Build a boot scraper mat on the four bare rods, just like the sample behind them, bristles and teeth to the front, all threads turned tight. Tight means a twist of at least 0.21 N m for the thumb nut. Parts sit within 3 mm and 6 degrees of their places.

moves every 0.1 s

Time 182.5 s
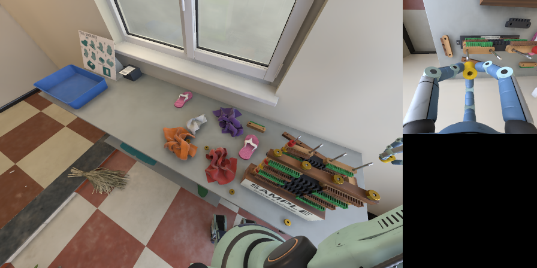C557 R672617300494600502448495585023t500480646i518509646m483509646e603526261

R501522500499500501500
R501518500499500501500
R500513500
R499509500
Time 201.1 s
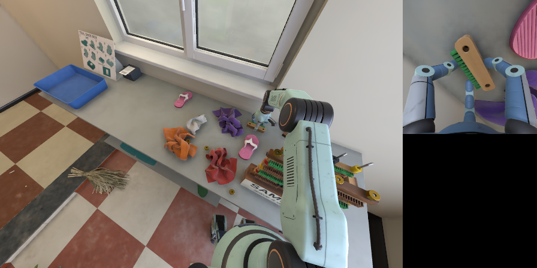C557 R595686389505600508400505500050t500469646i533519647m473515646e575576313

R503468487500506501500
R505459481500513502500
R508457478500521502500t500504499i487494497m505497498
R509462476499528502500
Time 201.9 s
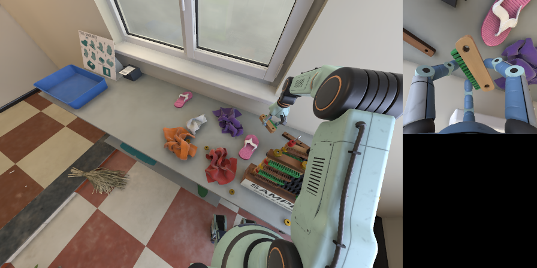C557 R601657373503600506418499558049t500469646i532519647m473512645e576546299

R507474480499533502500
R507475481499533502500
R507476481499534502500
R506477481498534502500
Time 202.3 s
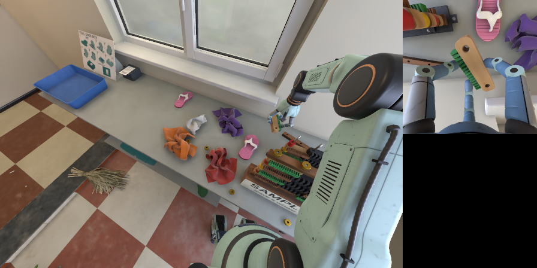C557 R604645363502600504464497593049t500469646i533519647m473513645e576536292

R506478481498534502500i489492496m506503499
R507478481499534501500
R507478480499534501500
R507478480498534501500
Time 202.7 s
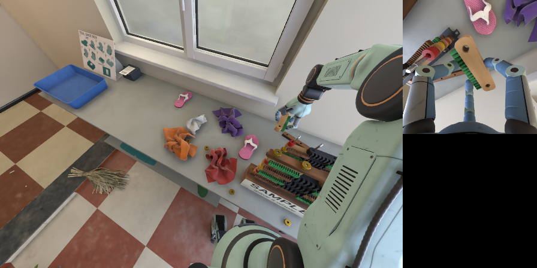C557 R607635355501600501515498599049t500469646i533518647m474514645e576529284

R506479479498534501500
R507479478498534500500
R507479477498534500500
R507480476498533500500
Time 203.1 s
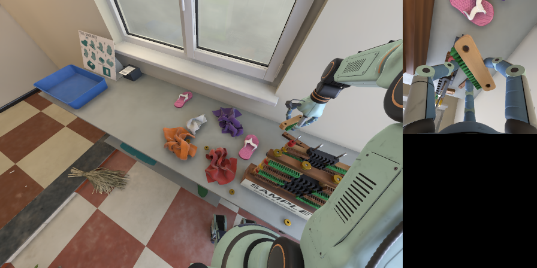C557 R610626345500600499562501578049t500469646i533518647m474514645e575523277

R508480473498533500500
R509479472498533499500i487494497m504499499
R510478470498532499500
R511478468498531500500
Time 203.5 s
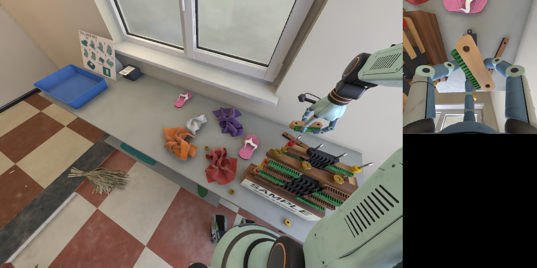C557 R614616332499600497592502539049t500469646i533519647m474513645e573517267

R511479468498526500500
R510481471498520499500i489492497m506501499
R507486479499513499500
R504492487499507500500
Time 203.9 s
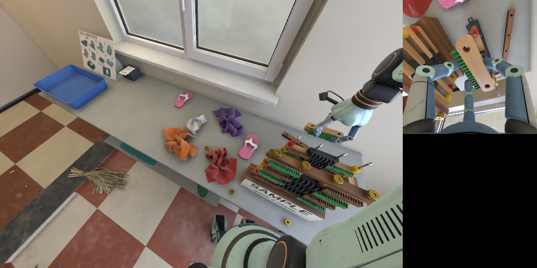C557 R618609321499600496600502510049t500469646i532519647m473512645e571512259

R502497494499503500500
hold
hold
Ri489492497m506502499
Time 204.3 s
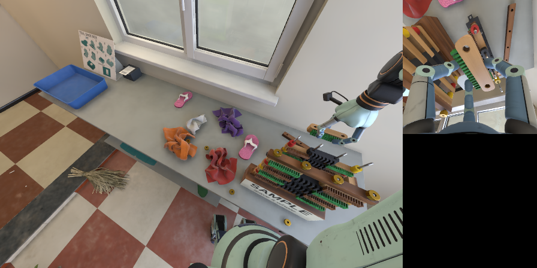C557 R619608319498600495600502505049t500469646i533519647m474512645e571512258

R500500501
R502504504
R503508508501500500500
R504513510
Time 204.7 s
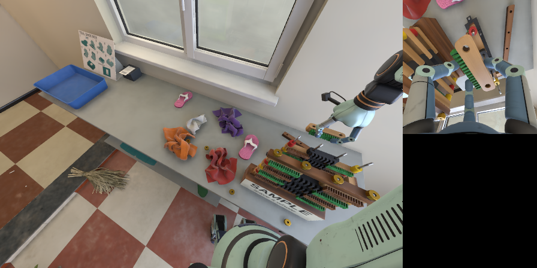C557 R619610321498600496600502505049t500469646i533518647m474513645e572513259

R504517509501499501500
R502523506
R501528504501500500500
R500524502
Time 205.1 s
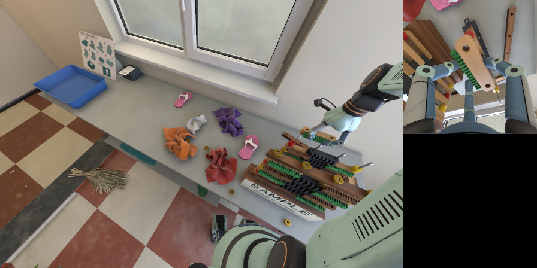C557 R620621323498600496600503506049t500469646i533518647m474513645e576516264

R500516500
R500510499
R500507499i489491497m506503499
R499506499
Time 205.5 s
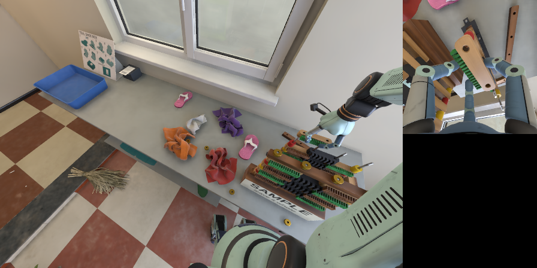C557 R620625323498600496600503506049t500469646i534518647m475513645e577517266

R499504499
R500503501i487494497m504499499
R501503502
R501503502
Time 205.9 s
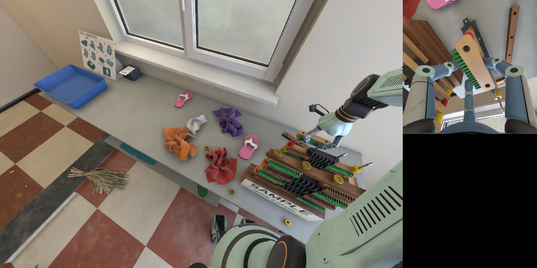C557 R620627324498600497600502506048t500470645i533519647m474512645e577518267

R500502500
hold
Ri489492497m506502499
hold
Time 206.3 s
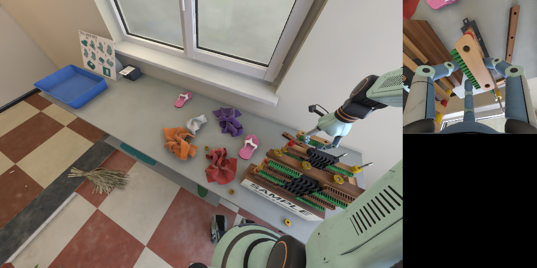C557 R620627324498600497600502506048t500470645i533519647m474512645e577518267

hold
R500506499
R500514500
R500526500
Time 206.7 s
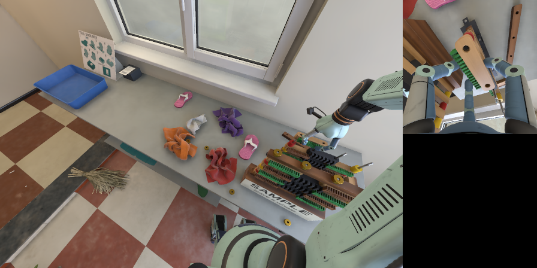C557 R620630324498600497600503506048t500470646i533518647m474512645e578519268

R500533500
R500525500
R500511500i489492496m506503499
R500503500
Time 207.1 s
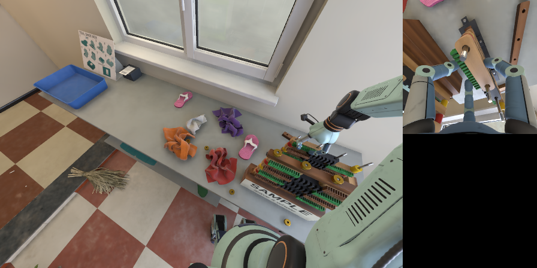C557 R620640323498600496600502506048t500470646i533518647m474512645e581522272

Rt500502499i492494498m504501499
Rt500501500i497498500m502501500
Rt500499500i501501501m499500500
Rt500497500i502502500m497502500
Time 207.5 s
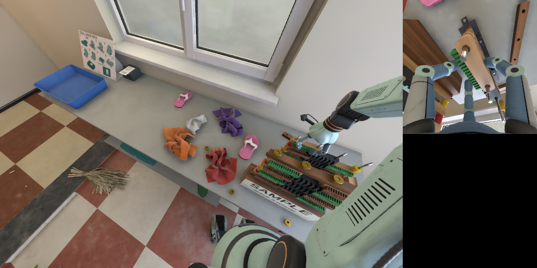C557 R620641324498600497600502506050t500469646i535519648m473512645e581522273

Rt500495500i504502500m495503500
Rt500491500i504503499m491507501
Rt500493501i502501499m493507501
Ri499500500m496505501
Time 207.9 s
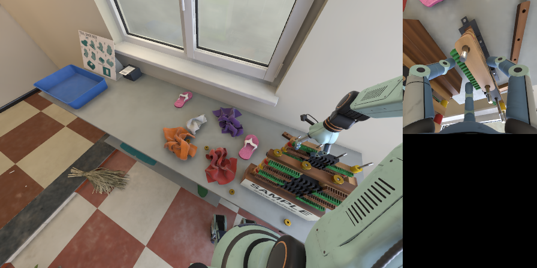C557 R620641324498600497600502506065t500460646i538521647m465518646e581522273

Ri498499500
Ri498499500
Rm500501500
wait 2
R500494500
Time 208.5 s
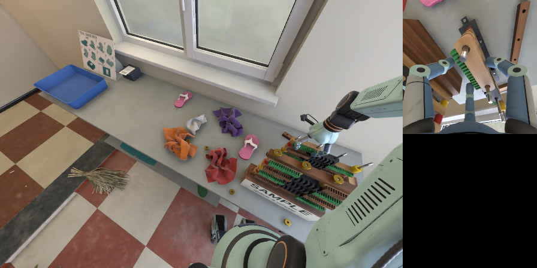C557 R620640323498600497600502506065t500459647i536520647m465520646e581522273

R500487500
R500478500
R502471500t500494500i505503500m494503500
R511462498t500490500i508505500m491505500
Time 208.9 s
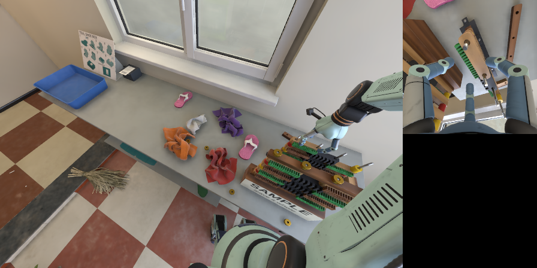C557 R621629323498600497600502506071t500456647i538522647m463522646e579519269

R523459494500501500500
R539470490500506500500
R551487486499511500500t500498500
R555498485499518499500
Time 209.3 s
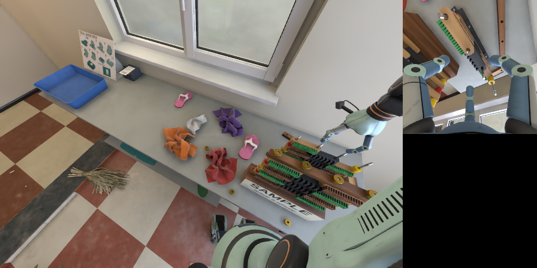C557 R639619318497600497600502494084t500449647i543525647m457525646e583519265

R553502485500523499500
R550503485500526498500
R548503485499529498500
R545505485499530498500
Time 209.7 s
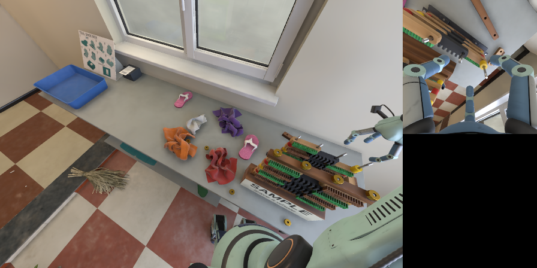C557 R661620312498600497589501454085t500449647i544525647m456525646e595525266

R542507486500531498500
R540510485500532498500
R537514484500532498500
R533518483500532498500
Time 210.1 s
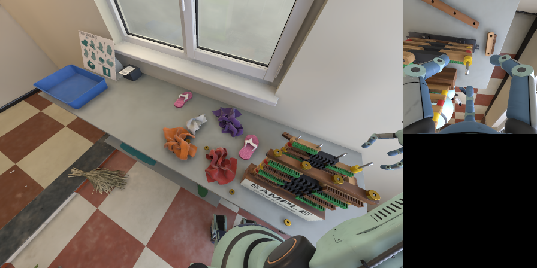C557 R678625305498600498557500418085t500449647i544525647m456525646e607532266

R532521482500532498500
R531523482500532498500
R530524482500532498500
R529525482500532499500
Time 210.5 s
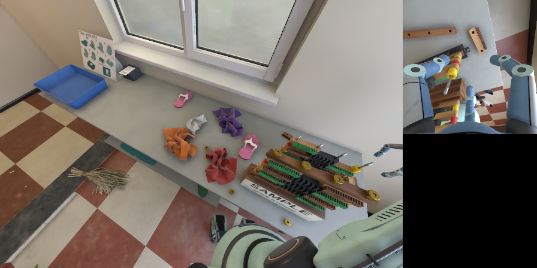C557 R692635297499600499511499401085t500449647i544525647m456525646e617541264

R529526482500532499500
R529527482500531498500
R528529483500532498500
R521533488500532499500
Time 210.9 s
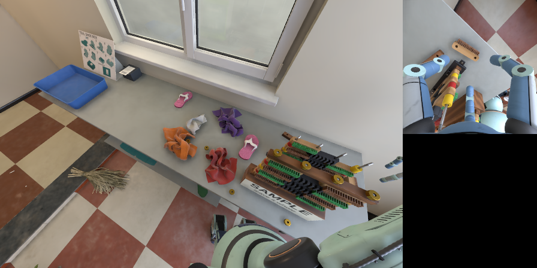C557 R704648289499600500462499407085t500449647i544525647m456525646e627553262

R513538494500531499500
R501544501500529499500
R492548507500526499500
R489546508500520499500
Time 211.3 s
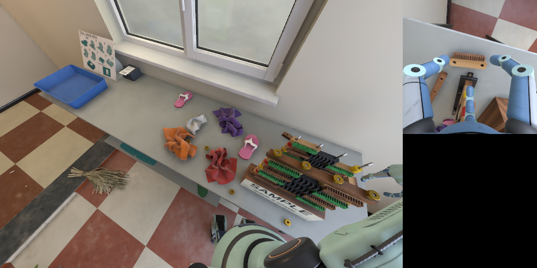C557 R704667290499600500428499431085t500449647i544525647m456525646e632563263

R491540506500514499500
R494530504500507499500
R497518502
R499508501
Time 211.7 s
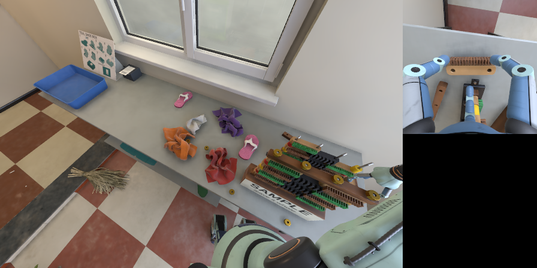C557 R702679292500600500422500438085t500449647i544525647m456525646e633569265

hold
hold
hold
R500505499
R500512498t500506500i495497500m505497500
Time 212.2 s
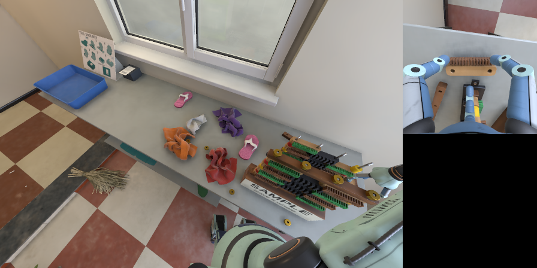C557 R702680292500600500422500437085t500449647i544525647m456525646e633570265

R500515498t500512500i490494500m511494500
R500515499t500512500i490494500
R500512500t500512500i489494500m510494500
R500507500501500500500t500508500m507496500
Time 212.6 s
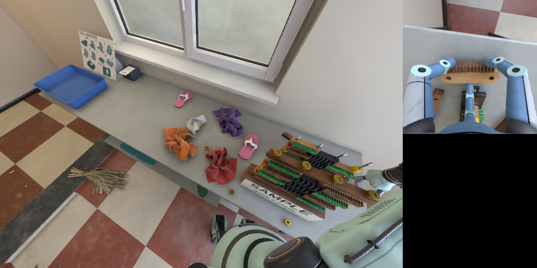C557 R702686291500600500422500437060t500462647i533519647m467519646e635574266

R500503500t500504499i495497499m505497499
Rt500505498i493496497m509495497
hold
R500501500t500507498i492498498m511494497
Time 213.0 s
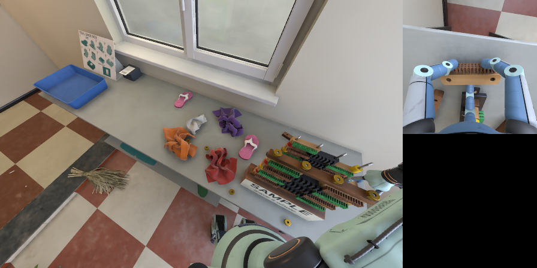C557 R702687291500600501422501437053t500466646i529515646m468518646e635575266

Rt500506499i493500500m510493498
Ri494501500m509493498
Rt500504499i494502499
hold
hold
Ri494503499
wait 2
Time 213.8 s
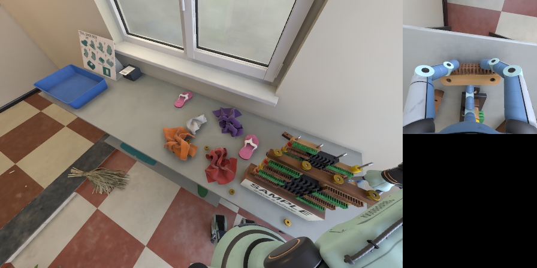C557 R702687291500600501422501437050t500468646i527514645m468519646e635575265

R499491500
R499479499500499500500
R500466498500492500500
R500458498500483500500i495498498m511494497
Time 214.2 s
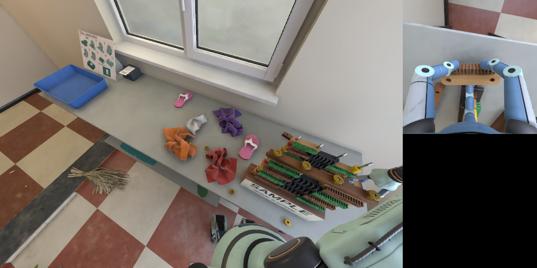C557 R702678291500600501425501433051t500468646i527515645m467518647e633568265

R499459498500474500500
R499464498499467500500
R499469498499464500500
R499473498500464501500
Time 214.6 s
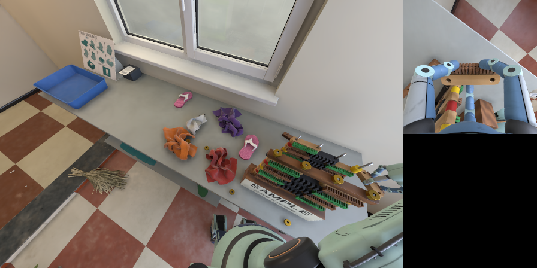C557 R701662290501600500463501407050t500469645i527513645m467519647e629558263

R499475498500464501500
R498476498500464500500i495501499
R497478499500463500500
R497479500500463501500
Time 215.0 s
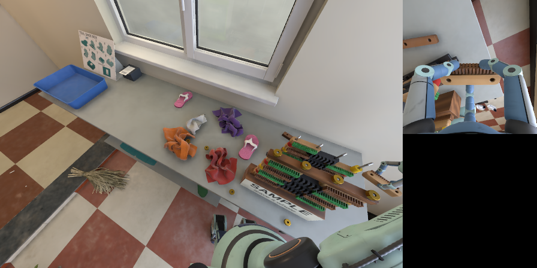C557 R700652289501600500518500402050t500469645i527513645m467519647e626551262

R497480500500463501500
R495481501500464500500
R493482502500464500500i495502499m510493497
R492483503500464500500
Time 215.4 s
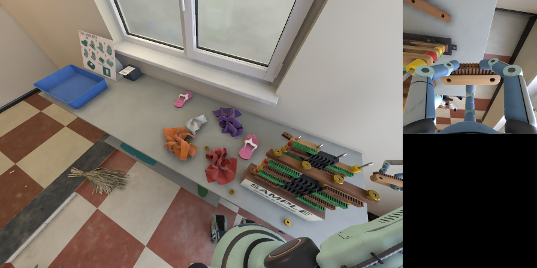C557 R698643290501600500567500426050t500469645i527513645m467519647e623546261

R492484503500463501500
R491485504500463501500
R490485505500463500500
R489485505500463500500
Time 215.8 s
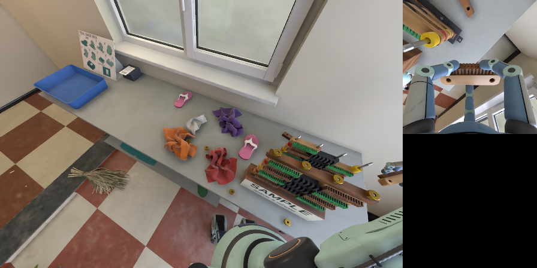C557 R694637291500600500596500474050t500469645i527513645m467518647e619541261

R489484505500463500500
R488485505500463501500
R488485505500464501500t500504499i495502500
R488486505500464500500
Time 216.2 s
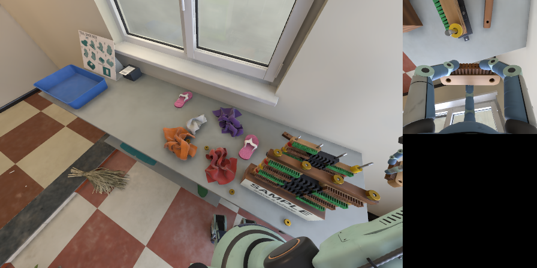C557 R689630294500600500596500529050t500469645i527514645m467518647e614536261

R488485505500463500500
R487485505500463501500
R486486505500463501500
R486485506500464500500
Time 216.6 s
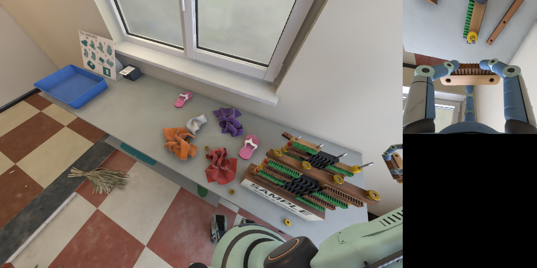C557 R683623296500600501565500576050t500469645i526514646m467518647e609531261

R485485505500463500500
R483485505500463500500
R482485505500464501500
R480486505500464501500i494502498
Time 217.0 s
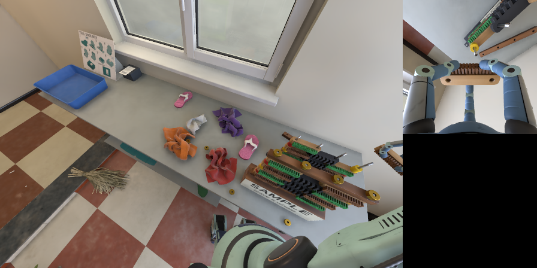C557 R676617298500600500515500599050t500469645i526514646m467518647e603526260

R478485506500464500500
R476484506500466500500
R475485506500469500500i496499499m511494497
R477486505500474501500
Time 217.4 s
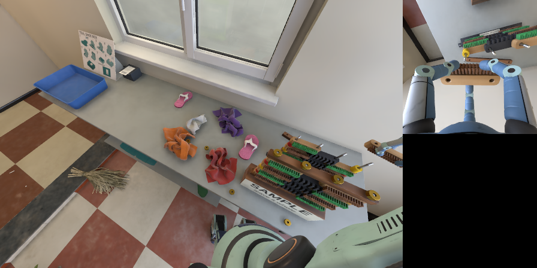C557 R666610301500600501464500593049t500469645i526514645m467518647e594520259

R482489504500484501500
R488492503500492500500
R494496502500497500500
hold
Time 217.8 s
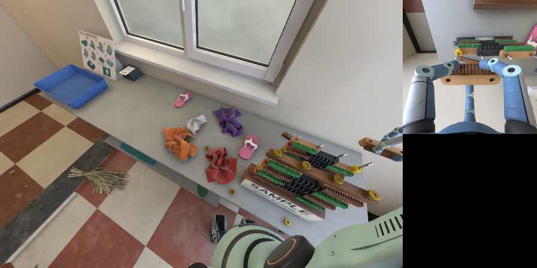C557 R660607302500600501449500586049t500469645i527513645m467519647e589518258

hold
hold
R500511499
R501523499501500499500
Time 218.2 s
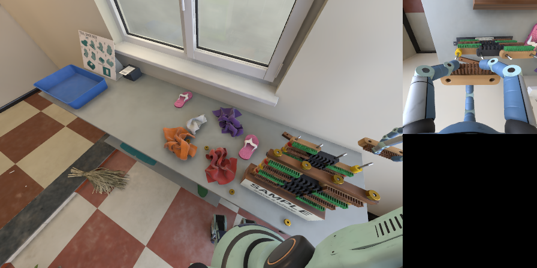C557 R660609302500600500449500586049t500469645i527513645m467519647e590518258

R501530499
R500530499501500499500
R500523500
R500516500i494501499
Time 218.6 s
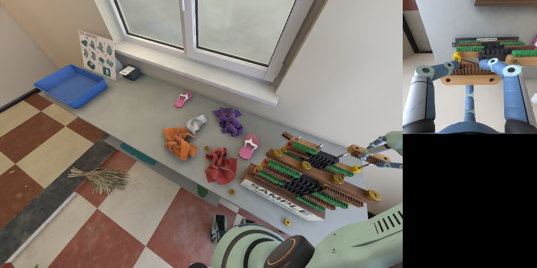C557 R660621302501600502449499586049t500469645i527513645m467519647e592520260

R500511500
R500507499
R499505498
R499504499
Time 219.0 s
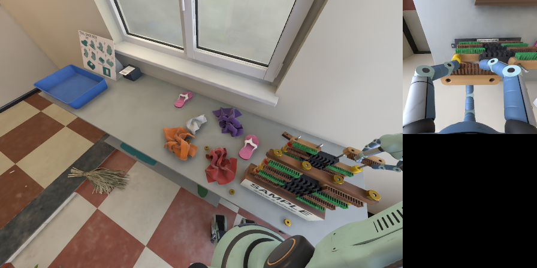C557 R660624301501600502449499586049t500469645i526513645m467519647e593521261

R500503501
R501503503
R501504501
R500506499
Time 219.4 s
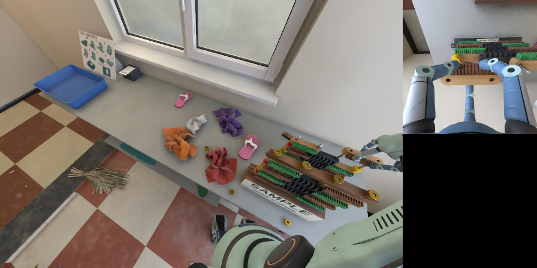C557 R660626302501600502449499586049t500469645i526513645m467519647e594522261

R499508499
R500512500
R500523500
R500531500i494502499m510493498
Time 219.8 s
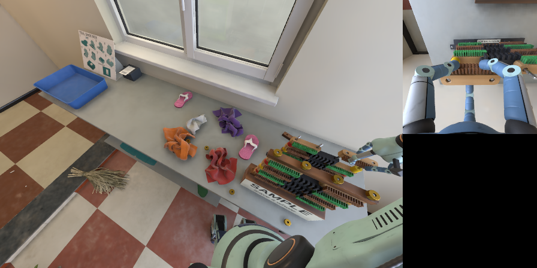C557 R660633302501600502449499586049t500469645i526513645m467519647e596523263

R500525500
R500512500
R500503500
Rt500502500i496501499m508494498
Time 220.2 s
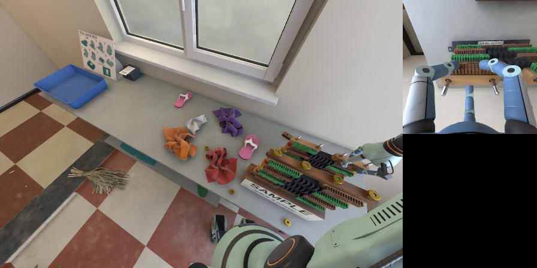C557 R660640302501600502449499586049t500469645i526514645m467518647e599526265

Rt500501500i499500500m503498500
Rt500499500i501501500m499501500
Rt500497500i503502500m497502500
Rt500495500i504503500m496502500
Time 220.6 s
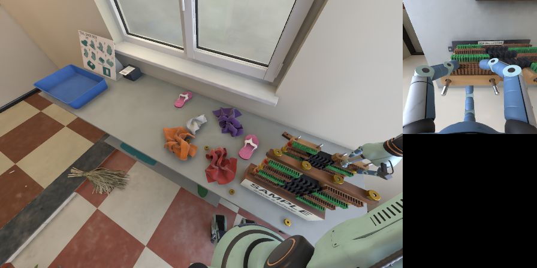C557 R660640302501600502449499586053t500468646i527514645m465520647e599526264

Rt500491501i509507501m495503500
Rm498502500
Rm501500500
Rt500498500
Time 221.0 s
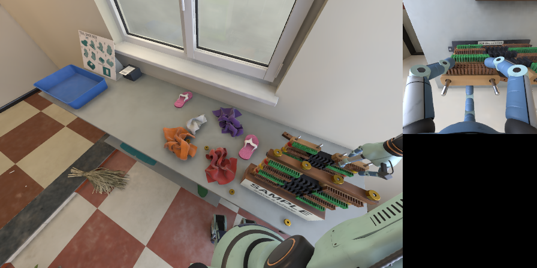C557 R660640302501600502449499586067t500460647i535520646m462522647e599526265

hold
Rt500499500m501500499
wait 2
R500495500
R500488500
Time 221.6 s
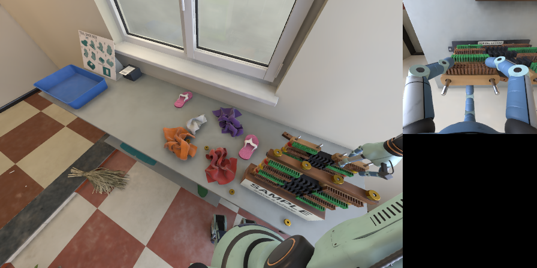C557 R660639302501600502449499586067t500458647i536521646m463521646e598526264

R500479500
R500471502t500504500i497498500m504498500
R502463512500501500500i496498500
R503463524500504500500t500503500i497499500
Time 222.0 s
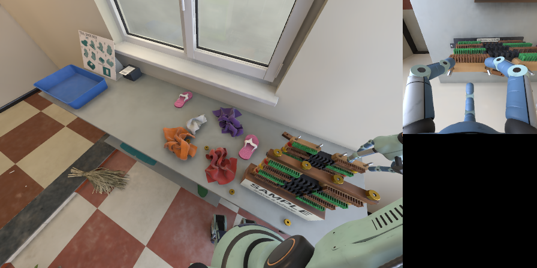C557 R661626304502600502450499587062t500461647i534519646m466520646e595522262

R502479538500511500500t500503500i496498500m504498500
R502499547500520501500t500501500i499500500m501499500
R502517546500525501500t500499500
R502527539500527501500t500499500i501501500
